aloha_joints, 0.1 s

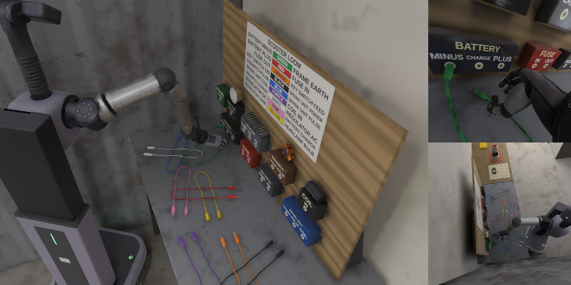R joints 128 51 -25 102 11 43 37, 390 -556 44, 57 -12 -81, -10 -99 7, 13, tips 14 22 90, 14 57 91, 5 37 62, -8 34 56. Torso joints 798. Base. Camera -785 -793 1062, 74 17 -65, 22 -98 0
[2.227, 0.886, -0.436, 1.776, 0.196, 0.748, 0.654, 0.16, 0.014, 0.022, 0.090, 0.014, 0.057, 0.091, 0.005, 0.037, 0.062, -0.008, 0.034, 0.056, 0.798, 0.000, 0.000, 0.000]

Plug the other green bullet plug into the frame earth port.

[2.030, 0.887, -0.266, 1.615, 0.275, 0.711, 0.624, 0.16, 0.014, 0.021, 0.090, 0.014, 0.056, 0.091, 0.005, 0.037, 0.062, -0.008, 0.034, 0.056, 0.798, 0.000, 0.000, 0.000]
